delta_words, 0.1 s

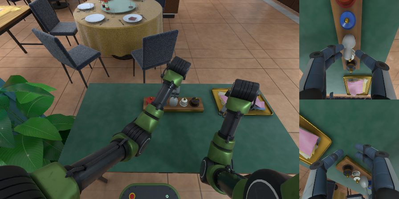R 391 590 379, 0 100 0, -68 0 -74, 28, tips 0 -23 145, 12 22 146, -12 22 147. L 146 587 512, 4 100 -4, 18 3 98, 29, tips 0 24 145, 12 -21 146, -12 -24 146. Base. Head 0 52. Camera 727, 0 79 61, 100 0 0

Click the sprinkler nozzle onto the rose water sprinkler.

R right 0t500500500i500500500m500500500 L right 0 tipaway 0 open 13t500505501i500492500m500495500 B500500500
